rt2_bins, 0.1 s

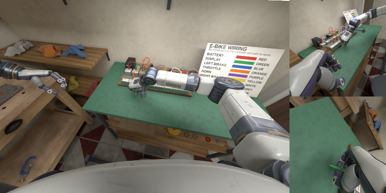R 573 33 19, 25 -8 -97, 30 96 0, 0, tips 18 35 106, 19 56 108, 6 44 64, -10 41 57, -22 41 52. L 466 406 180, -33 -44 -83, -63 76 -15, 24, tips 15 -28 124, 21 -66 125, 4 -66 125, -12 -67 122, -27 -69 109. Base. Camera 125 -4 538, 61 -3 -79, -5 -100 0

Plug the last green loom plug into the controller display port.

0 130 130 143 127 120 136 255 128 128 128 128 128 128 128 128 128 128 128 128 128 128 128 128 128 128 128 128 128 193 128 128 128 128 128 128 128 128 128 128 128 128 128 128 128 128 128 128
